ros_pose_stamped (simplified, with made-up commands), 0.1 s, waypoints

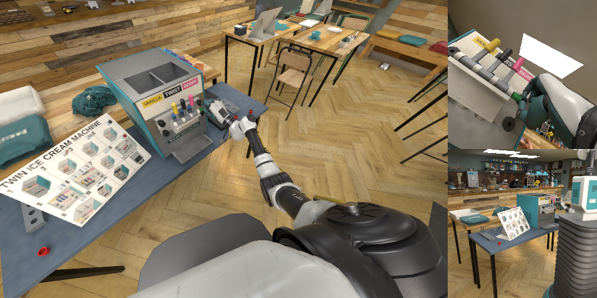R 678 -141 982, 83 50 -26, 19 19 96, 0, tips 17 38 106, 19 56 108, 7 43 74, -10 41 66, -21 39 59. Base. Head -20 52. Camera 77 -29 1450, 56 -21 -80, -34 -94 1
pose: {position: {x: 0.6780, y: -0.1406, z: 0.9820}, orientation: {x: 0.368, y: 0.704, z: 0.518, w: 0.317}}
gripper: {position: 0.0000}
thumb: {thumb_x: 0.0172, thumb_y: 0.0375, thumb_z: 0.1061}
index: {index_x: 0.0187, index_y: 0.0563, index_z: 0.1075}
middle: {middle_x: 0.0066, middle_y: 0.0433, middle_z: 0.0741}
ring: {ring_x: -0.0101, ring_y: 0.0405, ring_z: 0.0657}
little: {little_x: -0.0215, little_y: 0.0389, little_z: 0.0593}
base: {forward: 0.0000, left: 0.0000, turn_left: 0.000}
head: {pan: -0.349, tilt: 0.902}

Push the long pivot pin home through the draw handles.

pose: {position: {x: 0.6761, y: -0.1353, z: 0.9821}, orientation: {x: 0.365, y: 0.706, z: 0.520, w: 0.312}}
thumb: {thumb_x: 0.0174, thumb_y: 0.0376, thumb_z: 0.1068}
index: {index_x: 0.0185, index_y: 0.0568, index_z: 0.1077}
middle: {middle_x: 0.0066, middle_y: 0.0433, middle_z: 0.0742}
ring: {ring_x: -0.0101, ring_y: 0.0397, ring_z: 0.0650}
little: {little_x: -0.0207, little_y: 0.0390, little_z: 0.0589}
base: {forward: 0.0000, left: -0.0004, turn_left: 0.000}
head: {pan: -0.360, tilt: 0.901}
